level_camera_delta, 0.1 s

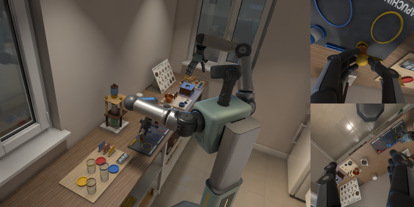R 369 637 1563, 0 100 0, -87 0 -50, 126, tips 0 -75 145, 23 74 147, 0 74 147, -23 74 147. L -6 1111 1366, -25 96 8, -18 3 -98, 25, tips 0 21 145, 23 -14 146, 0 -22 147, -23 -16 146. Base. Camera 1198, 5 52 85, 100 -9 0

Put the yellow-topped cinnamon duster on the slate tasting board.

R500500500 L499504502499500499485t500495499i500499500m500507498r500499500 B500500500
